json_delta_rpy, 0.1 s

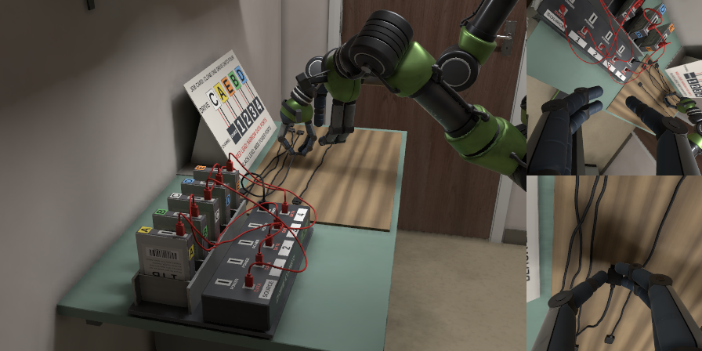R 626 -279 63, -3 -5 -100, -94 -35 4, 13, tips 0 -18 146, 12 10 147, -12 16 147. L 469 222 322, 27 -27 -93, 52 -77 37, 31, tips 0 25 145, 12 -24 147, -12 -23 147. Base. Camera 312 1192 690, 25 -87 -43, -96 -27 -2

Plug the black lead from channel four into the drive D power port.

{"right": {"grip": 0.00, "middle": {"middle_x": 0.0, "middle_y": 5.0, "middle_z": 1.4}}}
